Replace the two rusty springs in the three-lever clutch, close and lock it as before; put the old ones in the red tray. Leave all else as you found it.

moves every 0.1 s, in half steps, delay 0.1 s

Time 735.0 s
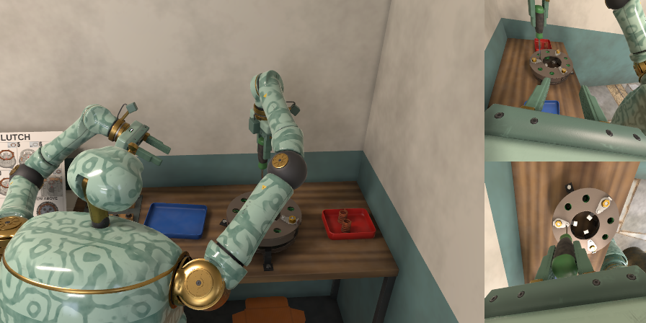C533 R519683536499600500540501408029e527648467 L448677524587542476474500404053e344698526

R505502490
hold
R501504497
R497506503
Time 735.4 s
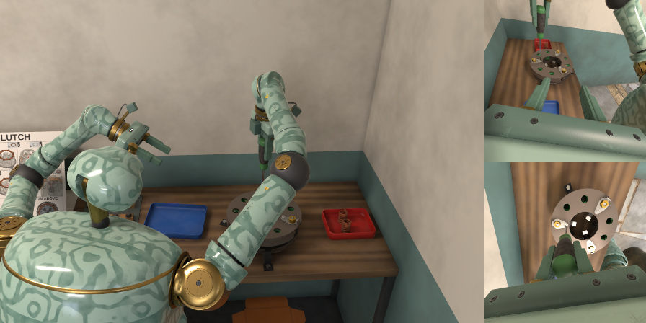C533 R520683535499600501540501408029e529648466 L448677524587542476474500404053e344698526

R495504504
R496502501499500498500
R500502500
hold
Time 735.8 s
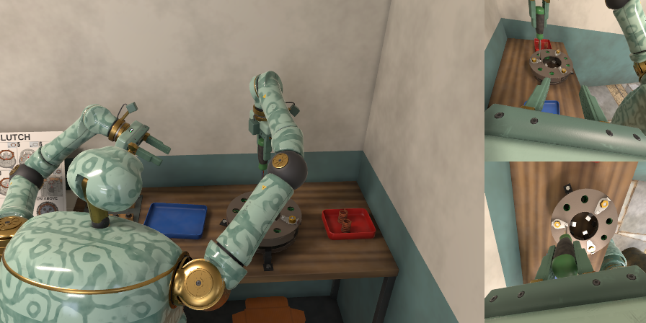C533 R519684536501600499540499408029e527648467 L448677524587542476474500404053e344698526

R500502500500508500500
R500502500500544500500
R501502497499582498500
R501502497500602500500
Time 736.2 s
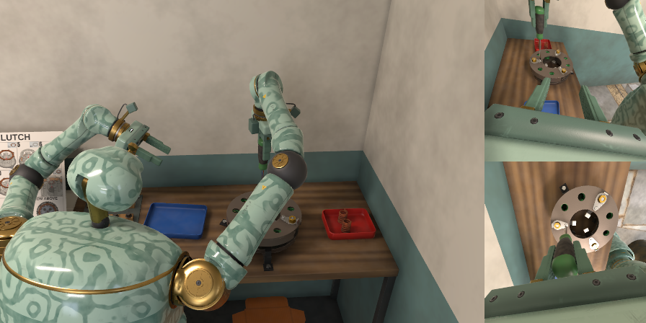C533 R519684536501600499521499402029e527648467 L448677524587542476474500404053e344698526

R501502497500608500500
R501502497500608500500
R501502497498608501500
R502502499498608501500
